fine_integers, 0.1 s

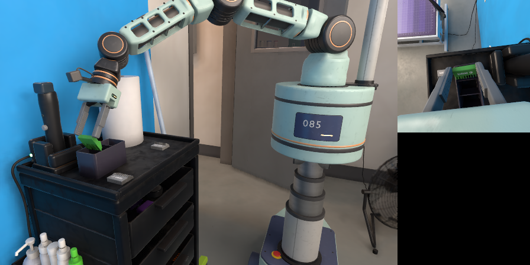R 684 -499 949, 55 4 -84, 7 -100 0, 44. Camera 1072 -26 1118, -87 -41 -28, -42 91 0
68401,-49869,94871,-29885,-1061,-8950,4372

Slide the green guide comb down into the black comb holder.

68367,-49960,93111,-29892,-1053,-8959,3677
